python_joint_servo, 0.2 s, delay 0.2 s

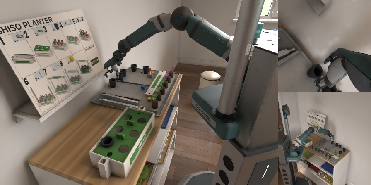R joints -44 52 70 20 -17, 580 506 942, 14 -10 -98, 55 84 -1, 40, tips 15 9 125, 15 84 126, 6 43 74. Torso joints 649. Base. Camera -497 587 1438, 84 -20 -51, -25 -97 -4
arm.servo_j([-0.764, 0.915, 1.221, 0.345, -0.289])
arm.gripper.move(0.040)
arm.move_thumb(0.015, 0.009, 0.125)
arm.move_index(0.015, 0.084, 0.126)
arm.move_middle(0.006, 0.043, 0.074)
torso.move(0.649)
base.move(0.000, 0.000, 0.000)

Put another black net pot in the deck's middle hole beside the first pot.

arm.servo_j([-0.765, 0.925, 1.220, 0.334, -0.289])
